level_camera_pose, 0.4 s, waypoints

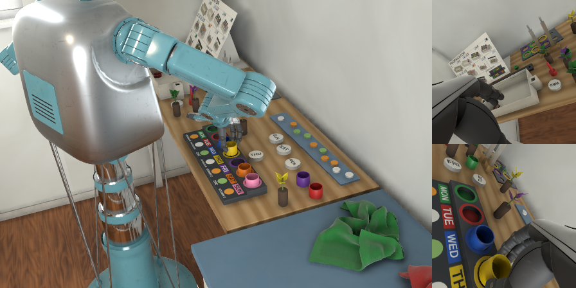R -25 921 1503, 0 100 0, 55 0 84, 35, tips 15 21 124, 22 71 125, 4 71 125. L -460 707 1916, 0 100 0, -72 0 -69, 96, tips 15 12 123, 21 -106 124, 4 -106 125. Base. Camera 983, -4 52 85, 100 8 0
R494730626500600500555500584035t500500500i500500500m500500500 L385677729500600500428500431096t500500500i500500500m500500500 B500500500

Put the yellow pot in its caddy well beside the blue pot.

R494733626500600500555500584020t501509498i499494499m500497499
